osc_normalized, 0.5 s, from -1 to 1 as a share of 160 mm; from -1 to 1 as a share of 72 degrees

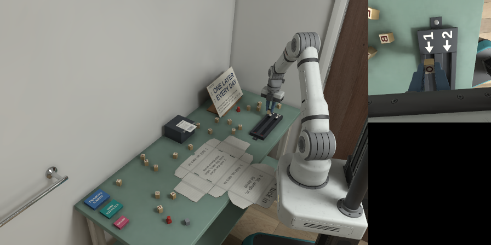R 201 -537 72, 0 1 -100, -91 42 0, 17. Base. Camera 365 1089 1123, 15 -79 -59, -98 -19 1

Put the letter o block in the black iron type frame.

[-0.009, 0.007, -0.130, 0.000, 0.000, 0.000, 1.00, 0.000, 0.000, 0.000]
